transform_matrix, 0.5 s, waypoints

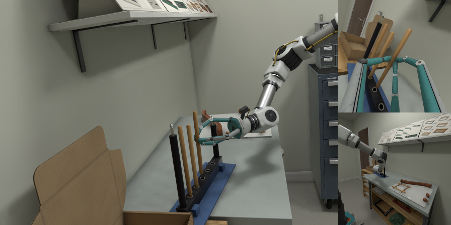R 727 20 193, 87 50 1, 50 -87 -1, 7, tips 0 -17 199, 5 4 199, -3 4 200. Base. Camera 689 1027 560, 12 -96 -25, -99 -8 -14
matrix: -0.003 0.498 0.867 0.727 -0.012 -0.867 0.498 0.020 1.000 -0.009 0.009 0.193; gripper: 0.007; thumb: 0.000 -0.017 0.199; index: 0.005 0.004 0.199; middle: -0.003 0.004 0.200
base: 0.000 0.000 0.000

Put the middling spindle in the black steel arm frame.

matrix: 0.000 0.500 0.866 0.729 -0.003 -0.866 0.500 0.022 1.000 -0.003 0.001 0.190; gripper: 0.004; thumb: 0.000 -0.005 0.196; index: -0.008 -0.005 0.193; middle: 0.010 -0.006 0.193
